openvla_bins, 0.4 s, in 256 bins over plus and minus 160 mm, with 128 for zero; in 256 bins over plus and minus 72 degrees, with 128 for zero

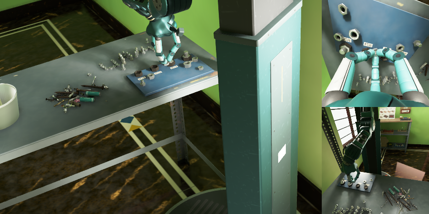R 15 -161 1766, 12 83 54, -97 20 -10, 6, tips 0 -10 151, 10 6 151, -10 6 151. Base. Camera 1566, -12 -84 -54

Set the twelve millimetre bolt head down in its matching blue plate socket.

102 129 131 128 128 128 0 128 128 128 128 128 128 128 128 128 128 128 128
